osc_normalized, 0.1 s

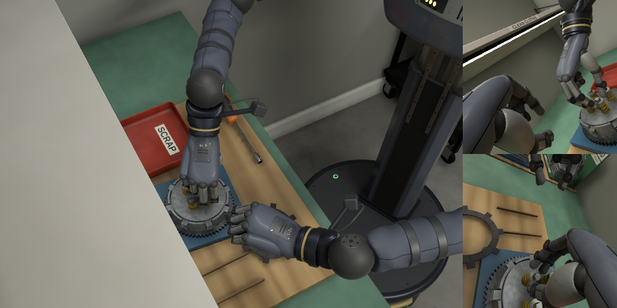R 555 -209 114, -1 -1 -100, 83 56 -2, 16, tips 14 31 125, 24 62 125, 6 63 126, -10 41 63, -21 39 56. L 612 -91 181, 15 -60 -79, -19 76 -62, 13, tips 15 -27 124, 15 -66 125, 7 -43 74, -10 -40 66, -21 -39 60. Base. Camera 999 203 1117, -44 -36 -82, -63 78 0

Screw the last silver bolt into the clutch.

[0.000, 0.000, 0.000, -0.006, -0.003, 0.289, 0.67, 0.000, 0.000, 0.000, 0.000, 0.000, 0.000, 0.000, 0.000, 0.000, 0.000, 0.000, 0.000, 0.000, 0.000, 0.000, 0.000, 0.000, 0.000, 0.000, 0.000, 0.000, 0.74, 0.000, 0.000, 0.000, 0.000, 0.000, 0.000, 0.000, 0.000, 0.000, 0.000, 0.000, 0.000, 0.000, 0.000, 0.000, 0.000, 0.000, 0.000]
